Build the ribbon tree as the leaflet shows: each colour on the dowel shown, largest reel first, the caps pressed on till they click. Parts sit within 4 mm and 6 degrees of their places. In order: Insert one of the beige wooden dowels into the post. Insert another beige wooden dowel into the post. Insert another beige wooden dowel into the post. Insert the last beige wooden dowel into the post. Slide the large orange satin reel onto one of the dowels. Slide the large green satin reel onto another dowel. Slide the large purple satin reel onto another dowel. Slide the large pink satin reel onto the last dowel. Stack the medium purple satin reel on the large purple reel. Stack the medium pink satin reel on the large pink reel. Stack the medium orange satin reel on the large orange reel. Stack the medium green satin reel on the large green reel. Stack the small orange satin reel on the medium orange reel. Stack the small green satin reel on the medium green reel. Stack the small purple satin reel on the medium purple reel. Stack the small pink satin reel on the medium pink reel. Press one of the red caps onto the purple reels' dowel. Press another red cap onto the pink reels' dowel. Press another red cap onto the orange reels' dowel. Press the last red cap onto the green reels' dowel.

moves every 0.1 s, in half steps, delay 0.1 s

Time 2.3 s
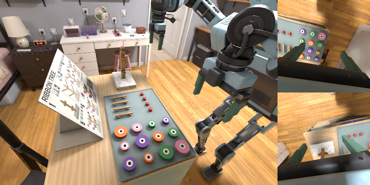C539 R527571449499600500534500406110e583510503 L555569321499600500534501406110e619534281

hold
R500494500 L500494500
R500480500e504480499 L500480500e493508503
R502464500500500502500e507460497 L502462502500500502500e492504507
R500450500e511446496 L502450500e494490511
R502442500500500502500e511446494 L502442500e495480515
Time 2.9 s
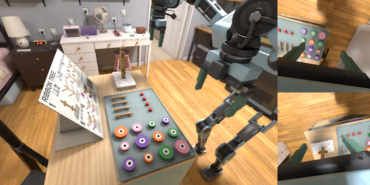C539 R528564449498600499534500406110e585503502 L556561322498600500534501406110e617534282

R502446500e509450496 L500448500500500502500e497476516
R502456500e507452495 L500454500e501472513
R500460500e507452495 L502458500e505468513
R500456500500500502500e510450494 L502456500498500500500e504466517
R500456500e510450494 L500456500e506466520
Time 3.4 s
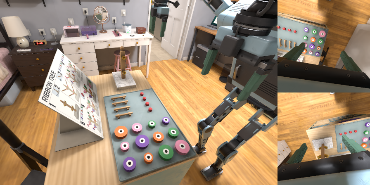C539 R528550449497600499534500406110e587489501 L556547322497600500534501406110e618525287

R502460502e508452491 L500462500e508468520
R500464502e508454490 L500464500e510468521
R500470500e507460487 L500470502e511474525
R498476500500500498500e503464484 L498478500e512476529
R497488497501500496500e500472482 L498492500500500498500e514478530
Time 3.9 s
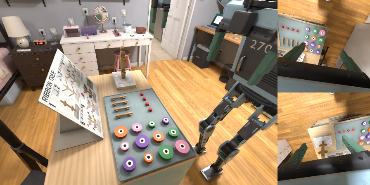C539 R528541450498600499534500406110e589477498 L556538322497600500534501406110e620517293

R497506497 L497510497501500496500
R498514500 L496516499
L498508500500500498500
R500488500500500502500
R502490500
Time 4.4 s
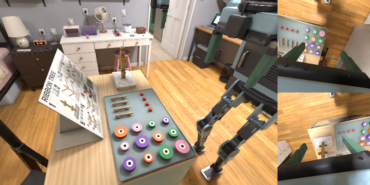C539 R527542449499600499534500406110e589476496 L555539321500600500534500406110e621516296

hold
B505497502
B515492504
B526487507
B536483510
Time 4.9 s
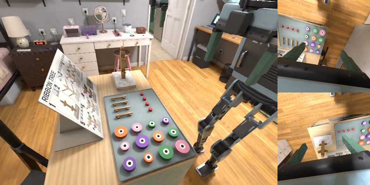C539 R522541448499600500535500406110e581476496 L551539321499600500535501407110e616516296

B545478513
B551475515
B555473517
B558472518
B559471517
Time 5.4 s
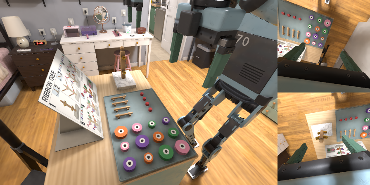C539 R487542443499600499541500409110e545476493 L524539317499600500541500409110e591516295

B557472517
B554474516
B548476514
B541480512
B532484510
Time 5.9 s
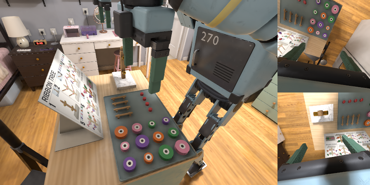C539 R454542435499600500546500411110e509476489 L497539311500600500546500411110e567516294

B523489507
B512494503
hold
hold
hold
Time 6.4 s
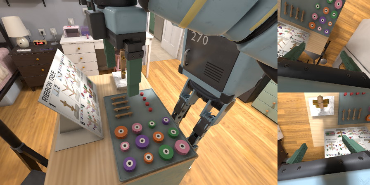C539 R447542433499600499547500412110e501476487 L492539310500600500547500412110e561516293

hold
hold
hold
hold
hold
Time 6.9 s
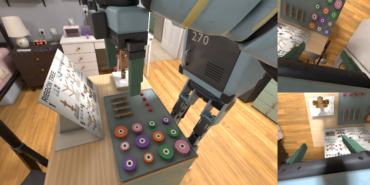C539 R447542433499600499547500412110e501476487 L492539310499600500547500412110e561516293

R500500500 L500502498
L501510494502496500500
L506520489504490501500
L514530481508484502500
L522544472512476503500e534532464
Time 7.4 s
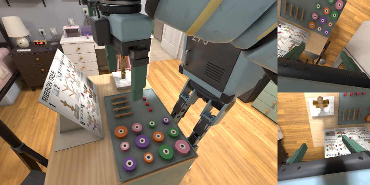C539 R447542433499600499547500412110e501476487 L494543308499600503553503415110e564520290

L528554465514470501500e546538457
L537564463516464499500e555544455
L547572461516460499500e566550451
L556572461518456500500e578550451
L565576463519452496500e588550453
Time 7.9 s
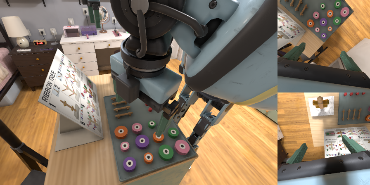C539 R447542433499600499547500412110e501476487 L504561297495598517579515440110e580532278

L575574467520448494500e595544459
L582570473518448492500e600538464
L585562477517450489500e600528471
L585558484517452487500e599522476
L582548489515454489500
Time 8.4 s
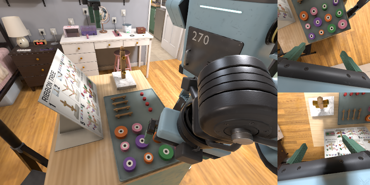C539 R447542433499600499547500412110e501476487 L526579290491595530598514486110e607541268

L579540495513458488500
L570532499511464488500
L559526502509470488500
L548520504506476489500
L536512504506484493500
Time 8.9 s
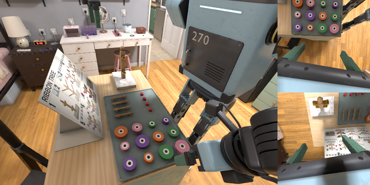C539 R447542433499600499547500412110e501476487 L544587290490593536598503519110e626541267

L520506500503490497500
L508502500
L502500500
hold
hold
hold
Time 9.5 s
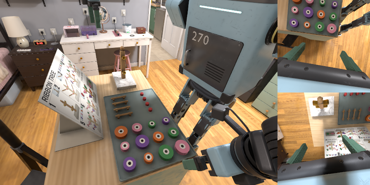C539 R447542433499600499547500412110e501476487 L546588290490593536597501523110e629541266

hold
R499498504500502500500
R500496510500504500500
R498494518498506502500
R499490524496508501500
R498488530496510501500e517494524
R499488535496512501500e520490523
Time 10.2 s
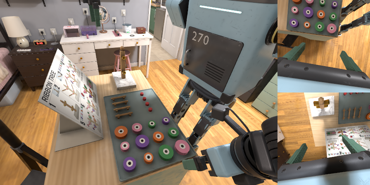C539 R447540437498600497542498409110e503476492 L546588290490593536597501523110e629541266

R500488537496514501500e519494527
R501486541493514503500e523498536
R501488545491516502500e524502540
R504490550490518500500e527506545
R506486550488520499500e533506548
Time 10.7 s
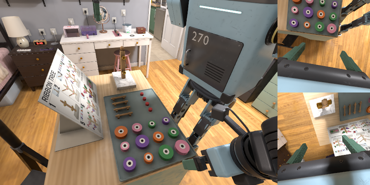C539 R447537448496600491529493405110e510476502 L546588290490593536597501523110e629540266

R510496549488520499500e529510545
R510498547486520499500e531516548
R513500546484520497500e531520548
R515506542482520496500e529526547
R517508536480518496500e531530548
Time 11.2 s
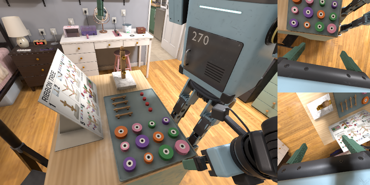C539 R450536461495598479511479403110e519480515 L546588290490593536597501523110e629541266

R520514529479518493500e527536545
R522518519479516491500e526540542
R523520509477514491500e522546540
R520524500475512491500
R521526490473512490500
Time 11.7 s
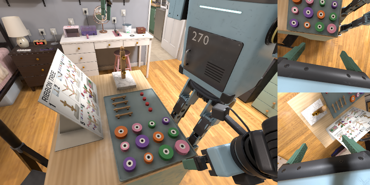C539 R455540466496591459494459409110e525492526 L546588290490593536597501523110e629541266

R523524478474508488500e507560526
R524522466474504488500e502562521
R524522456474502486500e495562513
R524518448476500487500e492562509
R526516438476496487500e484560501
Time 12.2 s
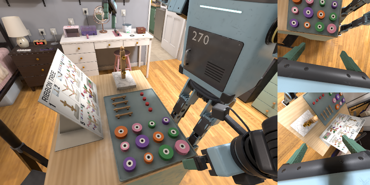C539 R461546458503579439484440422110e525509531 L546588290490593536597501523110e629541266

R527504432476494489500e480554496 Le500496500
R528504426478492487500e475552491
R531500423480490488500
R533492421482486490500
R536486420484484490500e463536474
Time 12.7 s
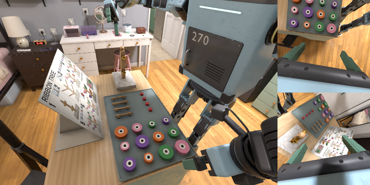C539 R469547439517564425481427434110e518523528 L546588290490593536597501523110e629540266

R539484423488484491500e463524472
R544478418488482491500e460518467
R545482424491482492500e461516465
R543480434493484494500e466510468
R544480438495484495500e464502466
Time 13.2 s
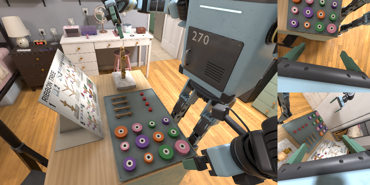C539 R480542418533554423486422439110e508527519 L546588290490593536597501523110e629540266

R545480442497482495500e464498466
R546480449498484498500e468494467
R544480456500486500500e474490470
R541482462500486500500e476488470
R538486465500486498500e478488471
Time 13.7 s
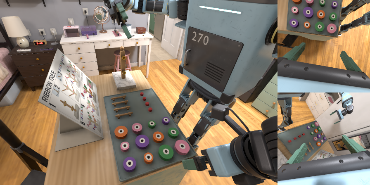C539 R492537404545552428493421439110e500526511 L546588290490593536597501523110e629540266

R535488471502488498500e479486473
R532490476504490501500e482484478
R529494480504492501500e486488481
R524492483502492500500e489488483
R519494488502494500500e491488486
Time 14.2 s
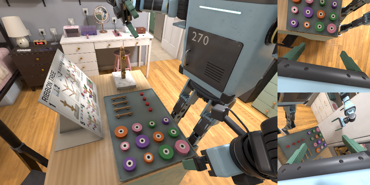C539 R501534397553554434499423436110e495522505 L546588290490593536597501523110e629540266

R514498491502496500500e492492488
R512498492502496500500e495494493
R507496495
hold
R500502500500500500500
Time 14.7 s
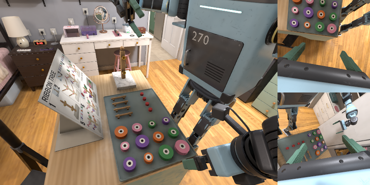C539 R504533395555555437502424435110e494520503 L546588290490593536597501523110e629540266

R500500500
hold
R500500500500500500460
R494518499502500500460
R487542495504498501460
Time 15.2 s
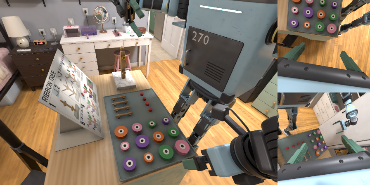C539 R504535395555556437502424435092e494521502 L546588290490593536597501523110e629540266

R477568493514496503460
R467588493523494505460
R462598494531492509465e475508454
R462600496533492509500e475504447
R460596495533492509500
